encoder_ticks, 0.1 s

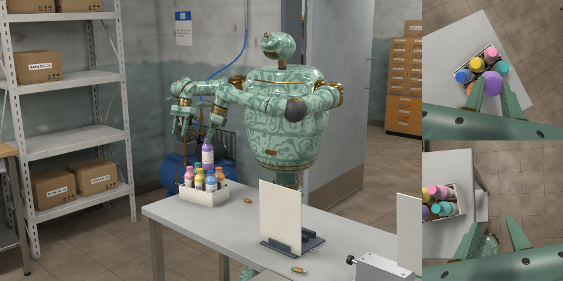R joints 80 73 -67 128 -138 106 19, 429 -318 242, 35 0 -94, 1 -100 0, 44. L joints 91 3 -78 85 -137 99 0, 491 -104 251, 24 -29 -93, -76 -65 0, 27. Torso joints 384. Base. Camera 1972 1073 765, -76 -59 -26, -61 79 -3
2960,2881,1291,3508,481,3253,2265,44,3084,2085,1162,3011,494,3172,2049,27,384,0,0,2048

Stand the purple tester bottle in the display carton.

2959,2881,1291,3508,481,3252,2266,44,3038,2091,1148,3022,463,3140,2067,21,384,0,0,2048
